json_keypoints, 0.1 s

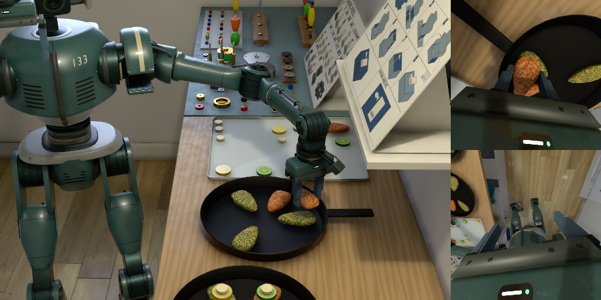R 346 -67 475, 0 0 -100, 0 -100 0, 110. L 456 566 73, 0 0 -100, 24 -97 0, 49. Base. Camera 1650 70 1014, -82 20 -53, 24 97 -1
{"right": {"points": [345.9, -66.7, 595.3, 346.0, -1.7, 475.3, 346.0, -131.7, 475.3]}, "left": {"points": [456.1, 565.6, 192.7, 464.8, 532.2, 72.7, 448.1, 599.2, 72.7]}, "base": [0.0, 0.0, 0.000]}

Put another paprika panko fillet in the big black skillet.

{"right": {"points": [346.0, -66.8, 595.0, 346.0, -1.8, 474.9, 346.0, -131.8, 475.0]}, "left": {"points": [492.4, 529.2, 189.3, 501.2, 495.6, 69.6, 484.0, 560.9, 69.0]}, "base": [0.1, 0.1, 0.000]}
